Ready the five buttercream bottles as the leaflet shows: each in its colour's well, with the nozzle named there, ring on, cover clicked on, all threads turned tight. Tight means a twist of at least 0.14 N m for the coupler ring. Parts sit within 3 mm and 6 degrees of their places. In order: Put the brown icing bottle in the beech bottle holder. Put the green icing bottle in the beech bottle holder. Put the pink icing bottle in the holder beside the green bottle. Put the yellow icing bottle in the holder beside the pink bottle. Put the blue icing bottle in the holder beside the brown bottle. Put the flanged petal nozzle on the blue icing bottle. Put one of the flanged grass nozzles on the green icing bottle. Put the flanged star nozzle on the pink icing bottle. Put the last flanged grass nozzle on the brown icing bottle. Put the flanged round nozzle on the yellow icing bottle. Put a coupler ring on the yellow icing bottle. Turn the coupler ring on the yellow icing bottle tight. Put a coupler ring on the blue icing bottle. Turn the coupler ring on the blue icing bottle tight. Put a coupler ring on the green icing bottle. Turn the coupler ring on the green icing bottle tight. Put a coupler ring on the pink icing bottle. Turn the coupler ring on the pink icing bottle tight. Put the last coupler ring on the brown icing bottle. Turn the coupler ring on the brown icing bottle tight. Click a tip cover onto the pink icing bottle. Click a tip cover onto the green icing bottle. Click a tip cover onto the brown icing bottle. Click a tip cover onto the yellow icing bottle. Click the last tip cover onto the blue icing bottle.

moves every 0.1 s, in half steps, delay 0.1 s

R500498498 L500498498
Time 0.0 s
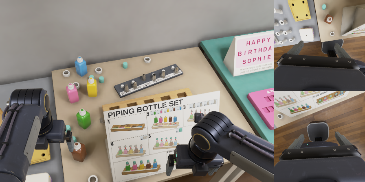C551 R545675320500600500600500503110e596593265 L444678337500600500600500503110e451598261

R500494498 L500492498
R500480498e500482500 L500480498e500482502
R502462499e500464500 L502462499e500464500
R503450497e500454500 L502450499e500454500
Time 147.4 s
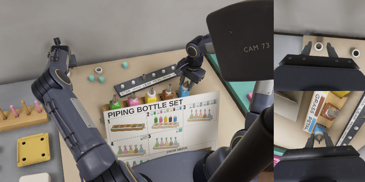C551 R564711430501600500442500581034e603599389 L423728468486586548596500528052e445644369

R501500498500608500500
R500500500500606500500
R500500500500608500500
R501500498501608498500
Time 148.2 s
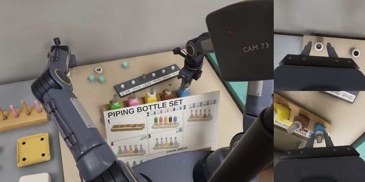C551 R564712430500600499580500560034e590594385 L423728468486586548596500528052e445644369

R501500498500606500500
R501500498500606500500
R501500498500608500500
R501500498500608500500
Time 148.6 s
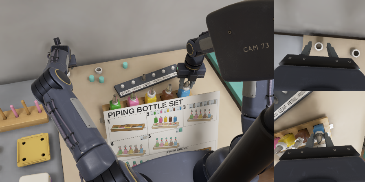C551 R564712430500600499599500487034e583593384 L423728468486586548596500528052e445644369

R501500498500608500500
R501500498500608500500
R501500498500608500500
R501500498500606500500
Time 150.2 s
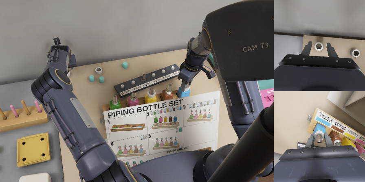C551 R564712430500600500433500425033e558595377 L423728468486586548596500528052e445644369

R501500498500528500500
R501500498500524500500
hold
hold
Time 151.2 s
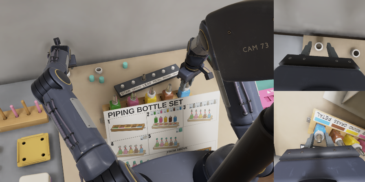C551 R564712430500600500424500434047e557596377 L423728468486586548596500528052e445644369

hold
hold
R501474498 L502514496
R501448498 L503528495
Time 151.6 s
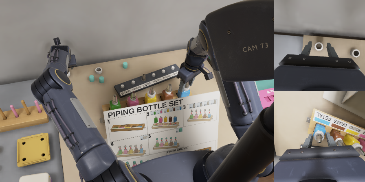C551 R564709430500600500424500435047e557595376 L423730468486587548596500528052e445644369

R501426498502492501500 L501534494
R504424497500480500500 L500528496500500500460
R506432497500456500500 L502516496500500500460
R507448495498434499500 L504504497500500500460
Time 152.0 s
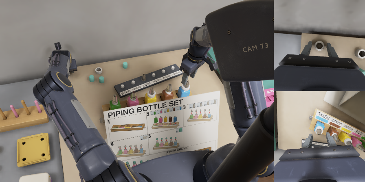C551 R565696430500600501435500424047e561588368 L423735467486587548596500528052e445649370

R508460493500420500500
R510464494500416500500
R510466494500414500500 L501498498500500500460
R510468494498414499500
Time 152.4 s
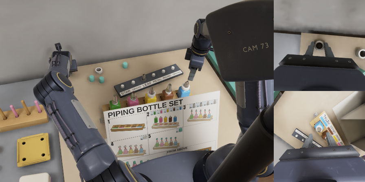C551 R566687429500600500497500400047e571583366 L423735467486587548596500528034e445648370

R510470494500414500500
R508472493500418500500
R508476493500422500500
R507480495500428500500
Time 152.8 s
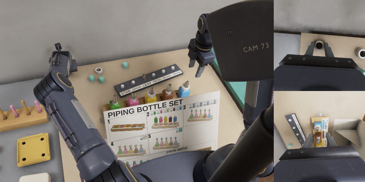C551 R568683428500600500547500412047e581580364 L423735467486587548596500528034e445649370

R507490495500442500500
R505498496500458500500
R503502495500476500500
hold
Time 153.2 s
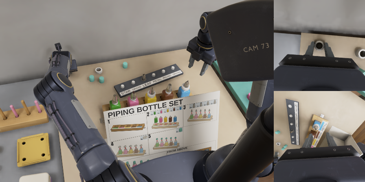C551 R569682427500600500573500431047e585580364 L423735467486587548596500528034e445649370

R501500498
hold
R501498498500500500500
R501498498
L504482497
L506456494500502500500
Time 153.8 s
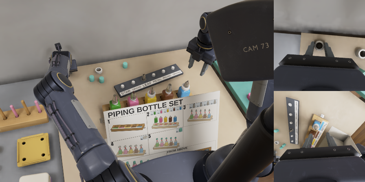C551 R569682428500600500573500431047e585580364 L424735467486587548596500528034e445648370

L515432485500506500500
L531422471500512500500
L552420455500518500500
L565430442500524500500e479414450
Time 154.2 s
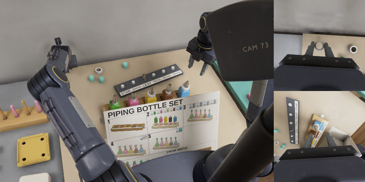C551 R569682428500600500573500431047e585580364 L428721463488586549597500523034e443631364

L575444433500530500500e479424446
L579456429498532499500
L583462426499532497500
L587464422499534497500
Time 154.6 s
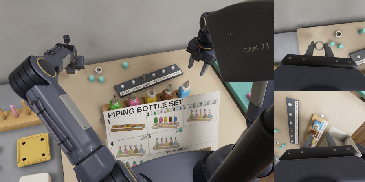C551 R568682428500600500573500431047e585580364 L443710450498587550600501502034e440616353

L586464421500534500500
L587464422500534500500
L587464422498534499500
L588466420498534499500
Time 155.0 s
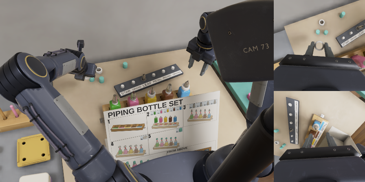C551 R569682428500600500573500431047e585580364 L460703434510586549598500479034e440605342

L586466421500534500500
L584468425500534500500
L575474432498530499500
L570480438498528499500
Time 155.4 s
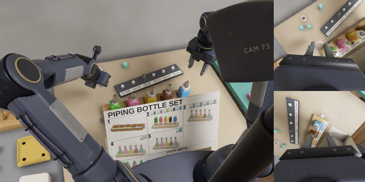C551 R569682428500600500573500431047e584580364 L479696417522587545589500455034e441598334

L559490445501524498500
L541508463501516498500e493504496
L519514481
L508510493498502499500
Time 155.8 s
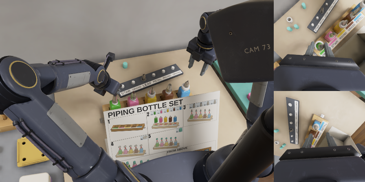C551 R569682428500600500573500431047e584580364 L488696410528586542583500445034e441597331

hold
hold
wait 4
L500500500
hold
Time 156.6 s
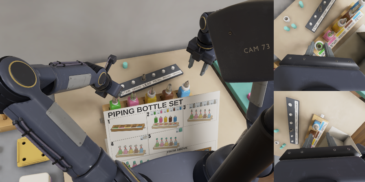C551 R569682428500600500573500431047e584580364 L488697409528587541583499445034e441598332

hold
hold
L500512496
L499526493501500503500
L501538494
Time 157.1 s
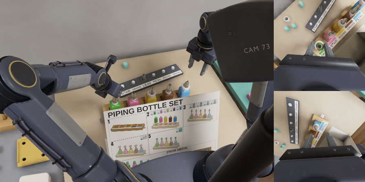C551 R569682428500600500573500431047e584580364 L488699409528587541583499445034e441598333

L502540496
L501538498
L501532498
L501518498
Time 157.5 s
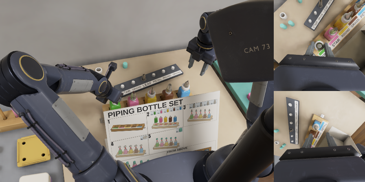C551 R569682428500600500573500431047e584580364 L488707409527587542583500445034e443600339

hold
hold
hold
L499500497500500500516
hold
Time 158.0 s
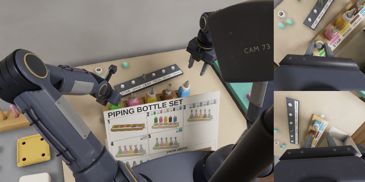C551 R569682428500600500573500431047e584580364 L488709409527587542583500445034e443600340

hold
hold
hold
hold
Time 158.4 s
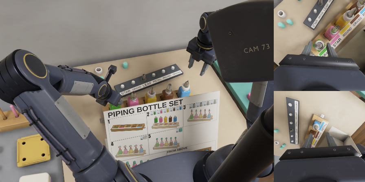C551 R569682428500600500573500431047e584580364 L488709409527587542583500445050e443600340

L503500499494490503500
L502502501482472508500
L501500503474450511500
L498500499469428511500
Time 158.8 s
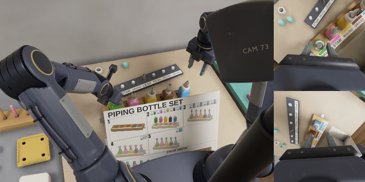C551 R568682428500600500573500431047e584580364 L488709409519591537590499456050e453595344

L496500498470416509500e585480537
L497500496470412504500
L496502495473410499500
L498502495476410494500
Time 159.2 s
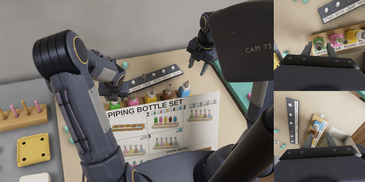C551 R569682428500600500573500431047e584580364 L487709409498598521599499514050e468593351

L499500493480412491500
L501500494482408488500
L503500495486410488500
L502502496491408488500
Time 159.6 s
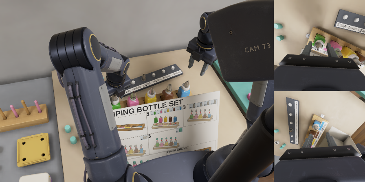C551 R569682428500600500573500431047e584580364 L487710408496600504570500571050e472595355

L502500496495410493500
L501498498499410497500
L501498498500406500500
L501498498500406500500
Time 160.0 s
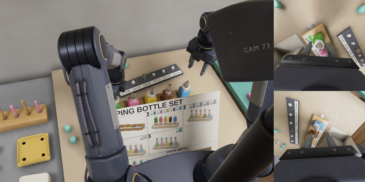C551 R569682428500600500573500431047e585580364 L487710408500600500503500600050e477594356

L499500497500408500500e526496503
L499500497502408501500
L499498497502410501500
L501498498500410500500
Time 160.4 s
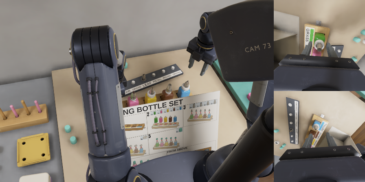C551 R569682428500600500573500431047e584580364 L487710408500600500448500585050e484593356

L501498498500420500500
L501500498500436500500
L499498497500460500460
L499498497500482500460
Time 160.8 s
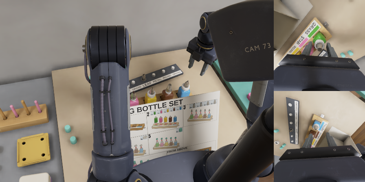C551 R569682428500600500573500431047e584580364 L487710408500600500412500548050e489592356

L498498499502496501460
L501500498502502501460
L499500497500502500490
L499500497500500500490
